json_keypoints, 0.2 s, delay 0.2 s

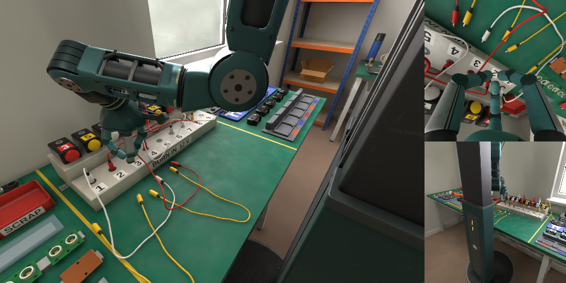R 359 116 118, 8 8 -99, -11 99 7, 12, tips 0 -15 151, 12 7 150, -12 7 151. Base. Camera -44 304 442, 48 -66 -58, -80 -59 2
{"arm": {"points": [349.0, 107.0, 237.6, 360.9, 100.3, 117.4, 357.5, 131.9, 119.5], "thumb": [0.0, -14.9, 151.0], "index": [11.8, 6.8, 150.4], "middle": [-12.3, 7.1, 150.6]}, "base": [0.0, 0.0, 0.000]}

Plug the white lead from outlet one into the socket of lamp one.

{"arm": {"points": [324.6, 118.7, 187.0, 331.9, 103.3, 66.6, 332.4, 142.3, 68.0], "thumb": [0.0, -18.0, 152.5], "index": [15.1, 9.4, 152.7], "middle": [-15.5, 8.7, 152.9]}, "base": [-0.1, 0.0, 0.000]}
